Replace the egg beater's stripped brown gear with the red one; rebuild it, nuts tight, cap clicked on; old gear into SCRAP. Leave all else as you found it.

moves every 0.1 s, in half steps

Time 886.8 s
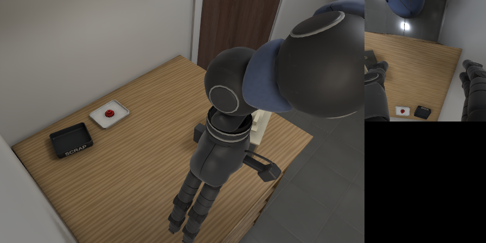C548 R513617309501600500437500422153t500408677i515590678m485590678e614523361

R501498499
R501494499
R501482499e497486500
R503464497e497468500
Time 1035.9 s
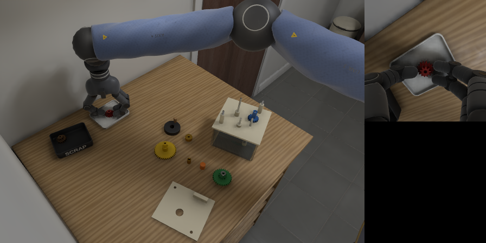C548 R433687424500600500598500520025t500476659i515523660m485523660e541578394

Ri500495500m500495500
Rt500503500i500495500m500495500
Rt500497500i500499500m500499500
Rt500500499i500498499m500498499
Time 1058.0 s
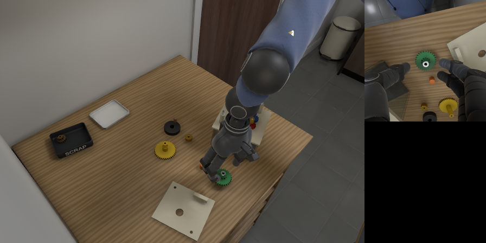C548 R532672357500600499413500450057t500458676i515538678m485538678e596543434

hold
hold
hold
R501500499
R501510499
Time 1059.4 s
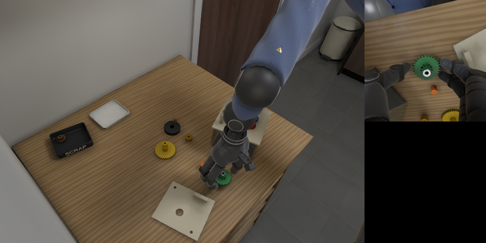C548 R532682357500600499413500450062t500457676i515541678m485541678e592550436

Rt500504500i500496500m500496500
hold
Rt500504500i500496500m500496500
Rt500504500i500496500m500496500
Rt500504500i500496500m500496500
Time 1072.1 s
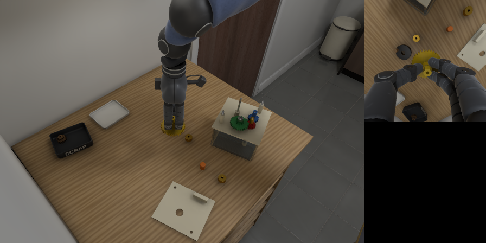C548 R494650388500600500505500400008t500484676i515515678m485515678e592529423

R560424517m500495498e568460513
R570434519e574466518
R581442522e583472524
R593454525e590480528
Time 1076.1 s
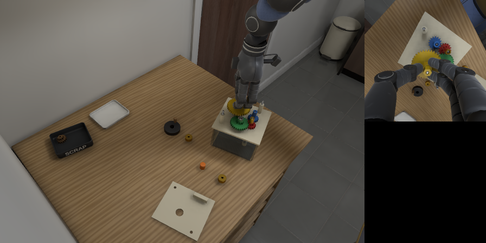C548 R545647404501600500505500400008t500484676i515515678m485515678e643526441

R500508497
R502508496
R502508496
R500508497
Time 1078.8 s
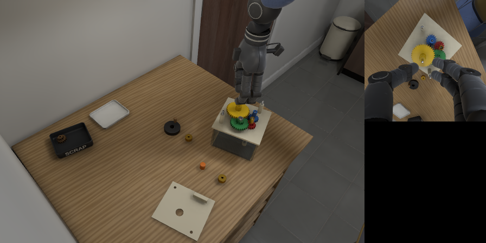C548 R543637400500600500516500401027t500475677i515524678m485524678e644521438

R460492414501440499500e436476470
R454500398501422499500e423476462
R452504397500410500500e423480459
R455510400500406500500e423482459
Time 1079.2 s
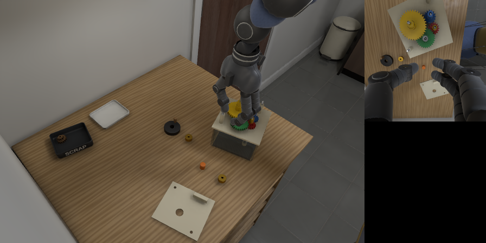C548 R533637379501600501570500428027t500475677i515524678m485524678e627514428

R458516405499406501500e425486458
R458522408499404501500e425492458
R459530412499402501500e425498458
R462538415499402501500e423502457
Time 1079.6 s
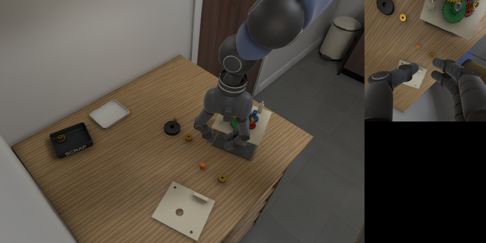C548 R524644359501600501600499494027t500475677i515524678m485524678e609511417

R466546423499408501500e425508458
R468556431499414501500e426516462
R472568441499416501500
R476580451499418501500
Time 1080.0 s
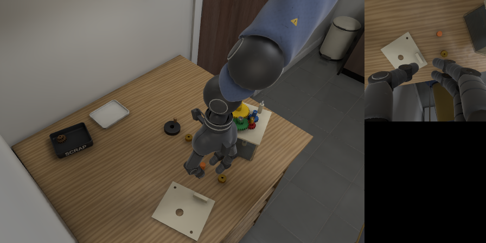C548 R517657345501600501582499557027t500475677i515524678m485524678e592513407

R483588464499424501500
R488590476500432503500e438540484
R495576486500450503500e452534487
R500552492500472500500
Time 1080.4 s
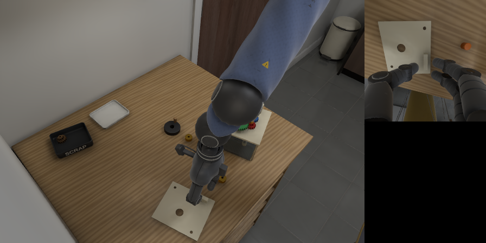C548 R515675340500600500550500587027t500475677i515524678m485524678e578521402

R501528499500486500500
R500510500
hold
hold
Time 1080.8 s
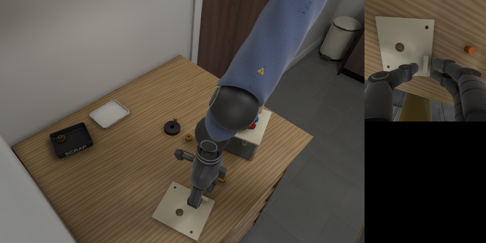C548 R515678341500600500546500589027t500475677i515524678m485524678e576523402

R500508497t500501500m500499500
R501520499t500504499i500497499m500497499
R500522500t500502500i500497500m500497500
R500518500t500504499i500496499m500496499
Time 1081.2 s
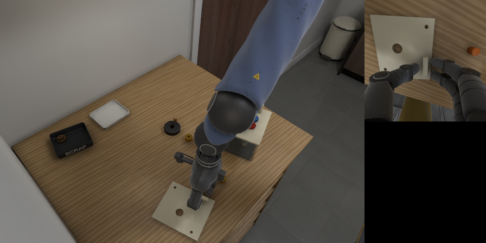C548 R515682341500600500546500589023t500477676i515522678m485522678e574526403

R500510497t500500501i500499500m500499500
hold
Rt500499500
hold
Rt500505500i500497501m500497501
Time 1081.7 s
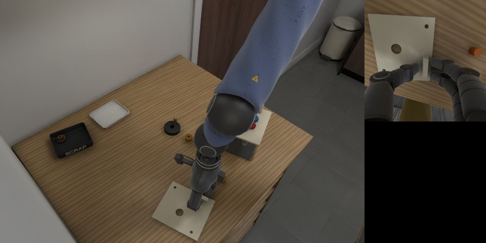C548 R515683341500600500546500589022t500477676i515521678m485521678e573527403

Rt500505500m500496500
Ri500496500m500495500
Rt500505500i500494500m500494500
Rt500505500i500494500m500495500
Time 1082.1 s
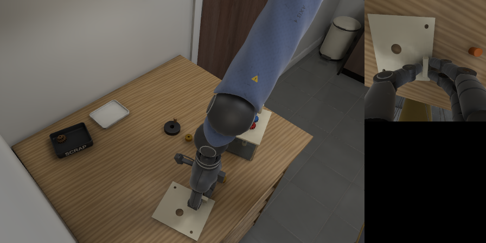C548 R515683341500600500546500589011t500483677i515516678m485516678e573527403

Rt500505500i500495500m500495500
Rt500501499i500499499m500498499
Rt500509496i500493497m500492497
Rt500517492i500487494m500486494
Rt500523489i500483493m500483492
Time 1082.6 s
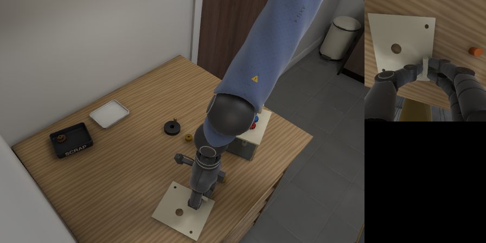C548 R515683341500600500546500589007t500485676i515514678m485514678e573527403

R500496497
R500486497501502501500m500483493
R501470499501506501500
R503444500500516500500
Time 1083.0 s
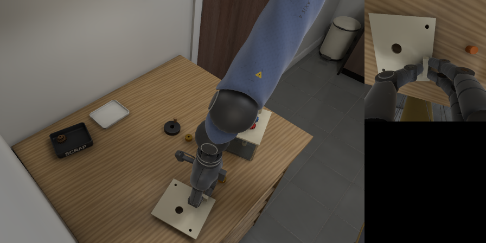C548 R515679341500600501550499587006t500485676i515514678m485514678e575525403

R506420503500526500500e546460508
R513404507500536500500e562452510
R518398516500546500500e570452516
R525400526499552499500e578458525
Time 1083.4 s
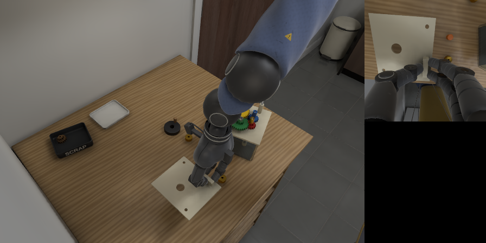C548 R518658344499600501573500568006t500485676i515514678m485514678e588515405

R533410535499554499500e581466531
R541420544500556500500e585474535
R548428551500558500500e588480538
R556440560500560497500e592488542
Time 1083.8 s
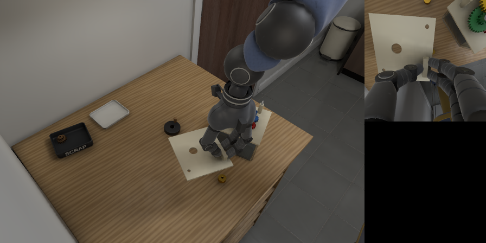C548 R527641355499600500595501531006t500485676i515514678m485514678e607508413

R563450570500564497500e599494547
R570462577500564500500e605502550
R574472581501562499500e603510551
R577482584501558499500e603518548
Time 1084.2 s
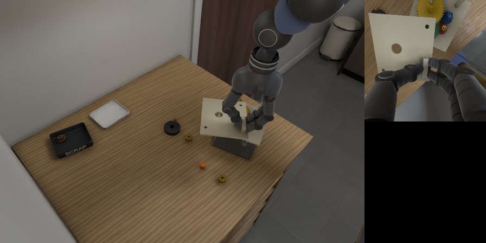C548 R543634373499600500599500484006t500485676i515514678m485514678e631508424

R574490581501552499500e600522546
R564498571501542499500e585522538
R553506557501532499500e564522530
R530516532501518499500e530520521
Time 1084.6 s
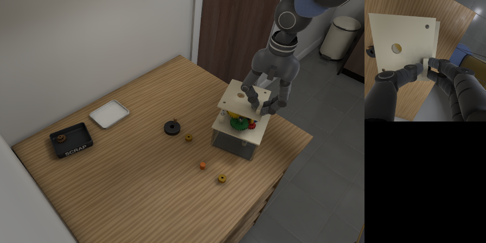C548 R556634388499600499590500456006t500485676i515514678m485514678e650513432

R511524512501506499500e502516511
R503528500
R500524497501500499500
R502514496
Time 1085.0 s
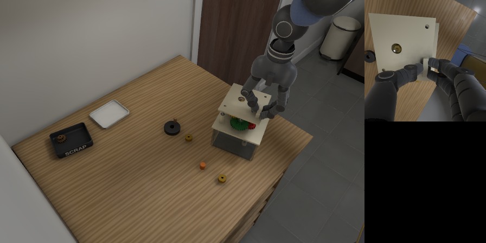C548 R557640388501600500589499455006t500485676i515514678m485514678e650515434

hold
hold
hold
R497496497
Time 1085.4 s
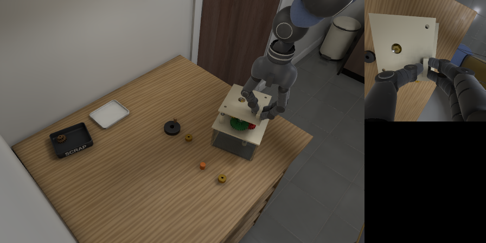C548 R557641388500600500589500455006t500485676i515514678m485514678e649516435

R497496497501498501500
R497500497
R499502496500498500500
R500504497
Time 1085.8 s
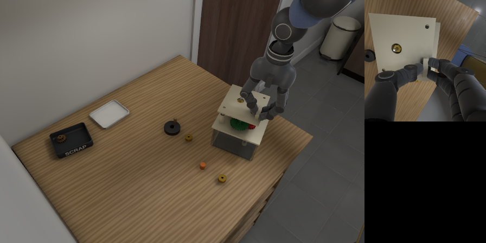C548 R556641388500600500590500456006t500485676i515514678m485514678e649516435

R500504497
R500504497
R502504496
R502504496
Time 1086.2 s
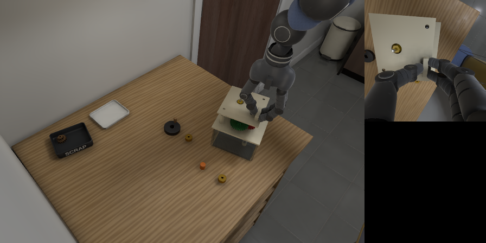C548 R556643388500600500590500456006t500485676i515514678m485514678e648517435

R500504497
R500506497
R500506497
R500506497
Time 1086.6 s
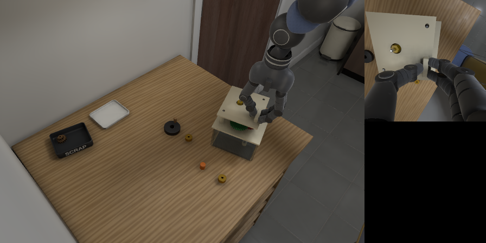C548 R556644388500600500590500456006t500485676i515514678m485514678e647517436

R501506499
R501506499
R500496497
hold
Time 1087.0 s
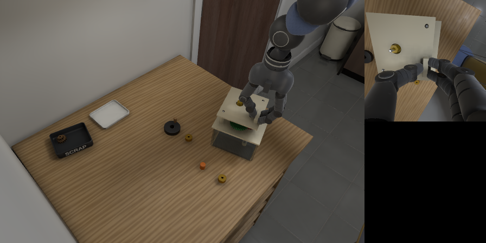C548 R556645388501600500590500456006t500485676i515514678m485514678e646518436

hold
hold
R500496497
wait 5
R500498497
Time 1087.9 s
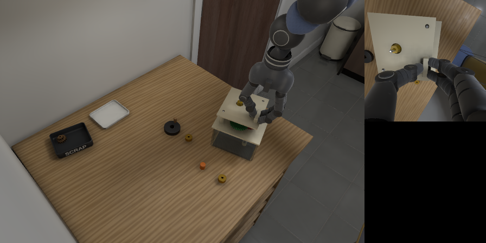C548 R556645388500600500590500456006t500485676i515514678m485514678e647518436

R500500497
R500502497
R500504497
R500504497
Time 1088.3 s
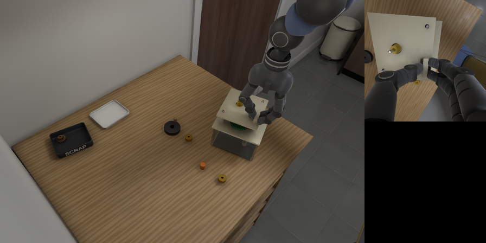C548 R556646388500600500590500456006t500485676i515514678m485514678e646518436

hold
hold
R502498496
hold
Rt500517492i500487495m500486494
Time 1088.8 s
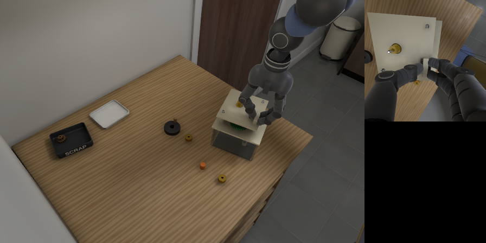C548 R556646388500600500590500456006t500485676i515514678m485514678e646519437

Rt500507497i500495498m500495498
Rt500499500i500501500m500501500
Rt500498500i500502500m500502500
Rt500497500i500503500m500503500
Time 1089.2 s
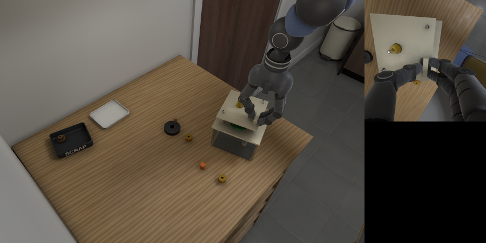C548 R556646388500600500590500456011t500483677i515516678m485516678e646519437

Rt500497500i500504500m500504500
Rt500490500i500509500m500510500
Rt500492500
hold
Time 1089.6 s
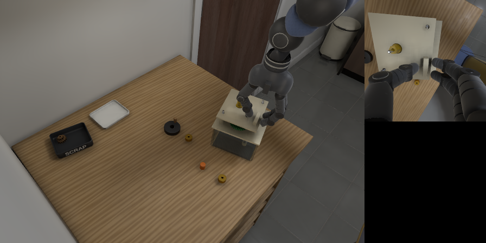C548 R556646388500600500590500456027t500474677i515524678m485524678e646519437

Rt500498500
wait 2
R500496497
R500486497
R499474496
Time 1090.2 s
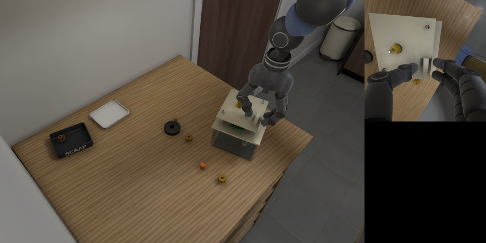C548 R556645388500600500590500456030t500473677i515525678m485526678e647518436

R492470486500504500500
R480474472500510500500
R461488449501520499500e447484479
R444502429500530500500e417486471
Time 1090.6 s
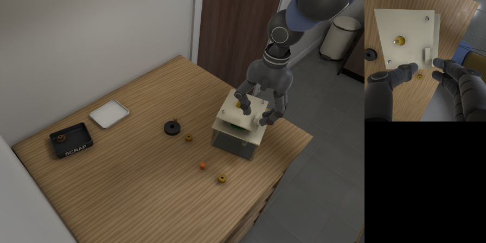C548 R552641383500600500586500449030t500473677i515525678m485526678e641515433

R437516419500538500500
R440530422500542500500
R447550432499544501500e403526487
R456564442499544501500
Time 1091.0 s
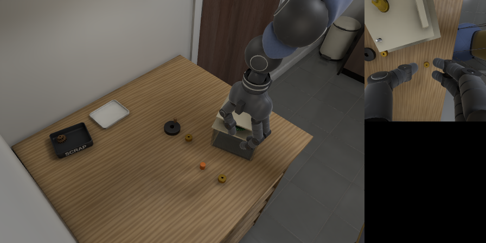C548 R539648367501600501567500426030t500473677i515525678m485526678e618516426

R466580452499546501500
R473592462499544501500e419562507
R482596475500540503500e432566512
R492590486500534503500e444566517
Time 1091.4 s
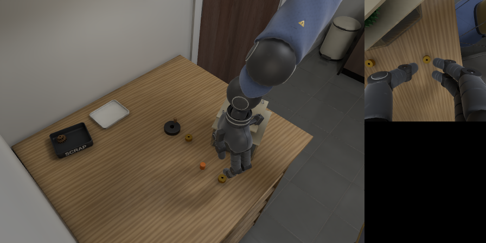C548 R532668358501600500539500408030t500473677i515525678m485526678e599528426

R499570493499522501500e464552517
R500546497499510501500
R500520497
R501504499501500501500
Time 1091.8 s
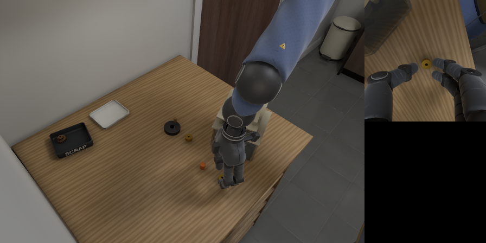C548 R532679358501600499529499404030t500473677i515525678m485526678e593535428

hold
hold
R500508497
R500520497
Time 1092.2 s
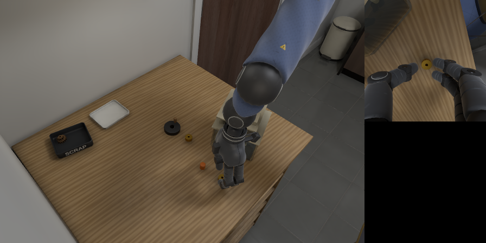C548 R532680358500600500529500404030t500473677i515525678m485526678e592536428

R500522497
R500518497
hold
hold
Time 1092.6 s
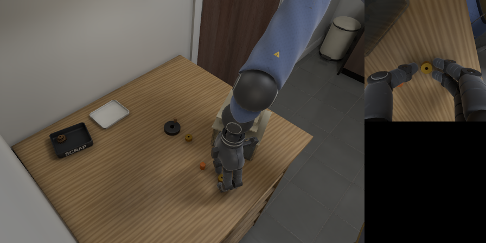C548 R532684358500600500529500404030t500473677i515525678m485526678e590539428

R501498499
hold
hold
hold
Rt500505500i500495500m500495500
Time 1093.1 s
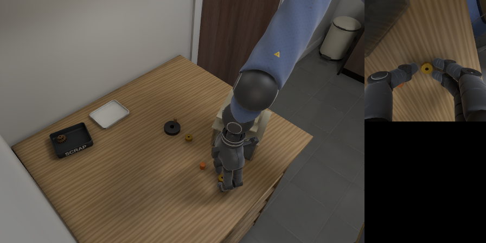C548 R532684358500600500529500404030t500473677i515525678m485526678e590539429

hold
Rt500505500i500495500m500495500
Rt500505500i500495500m500494500
Rt500505500i500495500m500495500
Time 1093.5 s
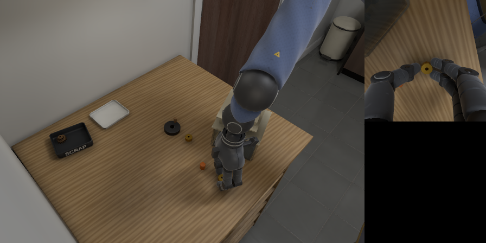C548 R532684358500600500529500404020t500478677i515521678m485521678e590539429

Rt500505500i500495500m500494500
Rt500502499i500498499m500498499
R500498497t500505497i500496498m500497498
Rt500508496i500494497m500495497
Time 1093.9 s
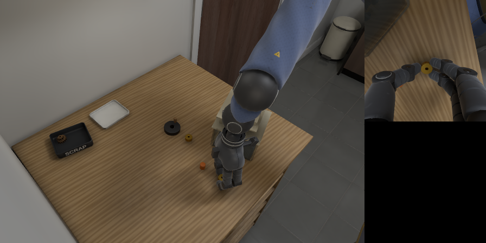C548 R532684358500600500529500404016t500480677i515519678m485519678e590539429

hold
R500492497m500494498
R500480497500498500500i500494498
R501458499500482500500e523472495
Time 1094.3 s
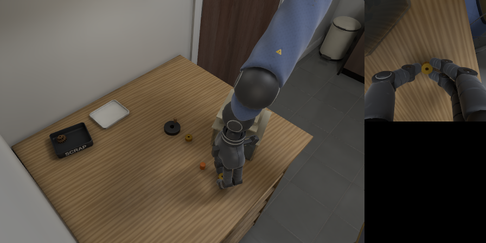C548 R532681358500600500531500405015t500481676i515518678m485518678e591538429

R503432500500456500500e537450490
R506414503500434500500e551438487
R510408510501418499500e558438489
R512412516501412499500e565440491
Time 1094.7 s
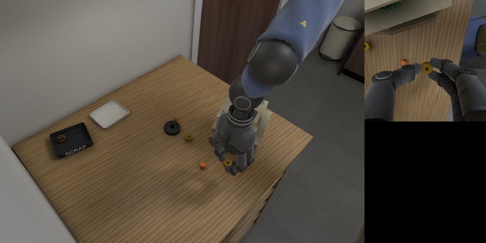C548 R533666360500600500569500428015t500481676i515518678m485518678e602525426

R516420520500412500500e567448492
R518430525501414499500e565456496
R520438530501414499500e565464499
R524446532501416499500e566470503
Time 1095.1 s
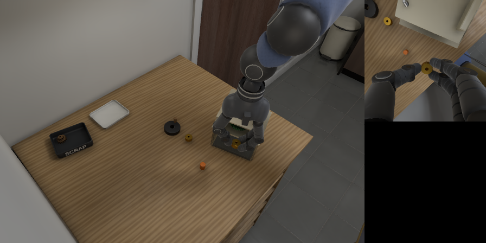C548 R538649367500600500600500493015t500481676i515518678m485518678e617514424

R529454539500418500500e571474505
R531460542501418499500
R533466543503418500500
R535472546503418500500e568492511
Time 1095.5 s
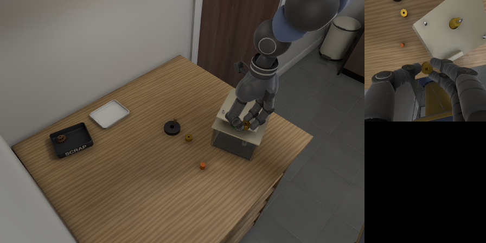C548 R545641377499600500585500553015t500481676i515518678m485518678e632509425

R535478549501418499500e566492509
R537484551501420499500e563496512
R537488551501422499500e560502515
R539492556501420499500e563506515
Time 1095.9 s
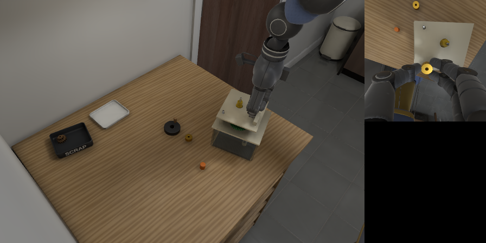C548 R553638389500600500540500592015t500481676i515518678m485518678e647508428

R542496559501422499500e563508515
R543500561503424500500e564524527
R545506562503428500500e563562556
R541514555501438499500e553578565
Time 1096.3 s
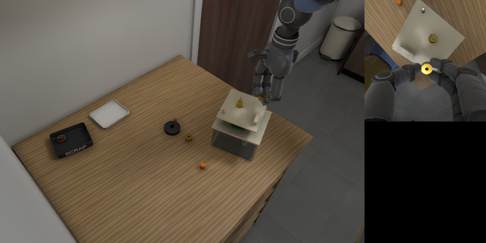C548 R563639403499600500485500599015t500481676i515518678m485518678e661515435

R524520535501462499500e527554543
R508518512501482499500
hold
hold
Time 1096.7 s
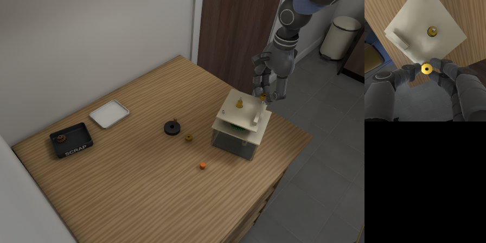C548 R565643406500600499472500596015t500481676i515518678m485518678e664522440

hold
hold
hold
R500498497
R501498499
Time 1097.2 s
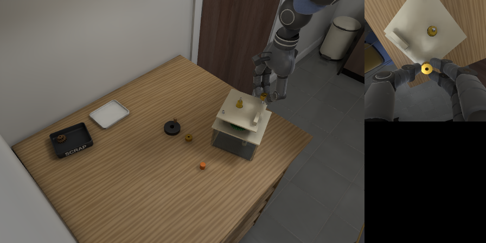C548 R565643406500600500472500596015t500481676i515518678m485518678e664522440

R503498500
R503500500
R500504497
R499504496
